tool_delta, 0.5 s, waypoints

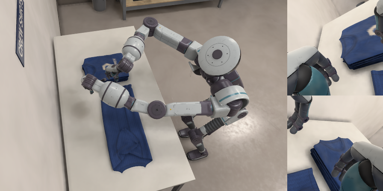R -152 1371 1104, 1 100 0, -75 0 66, 40, tips 21 28 153, 30 88 155, 5 89 154. L -310 1365 995, 0 100 0, 55 0 -83, 39, tips 21 -28 153, 30 -88 155, 5 -88 155. Base. Camera 1509, 5 82 57, 100 -6 0

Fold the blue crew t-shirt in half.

R500500500500500500501t500500500i500500500m500499500 L500500500500500500501t500500500i500500500m500501500 B497559459
